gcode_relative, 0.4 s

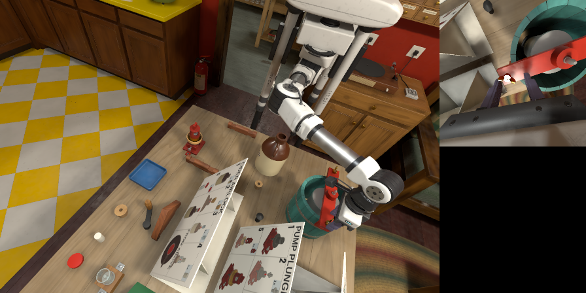R 825 200 987, 0 0 -100, -97 22 0, 47. Base. Camera 1208 -119 1613, -62 -14 -77, -35 93 11

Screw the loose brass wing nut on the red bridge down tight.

G91 G1 X8.0 Y-4.6 Z-6.6 A0.0 B0.0 C0.0 S37.6
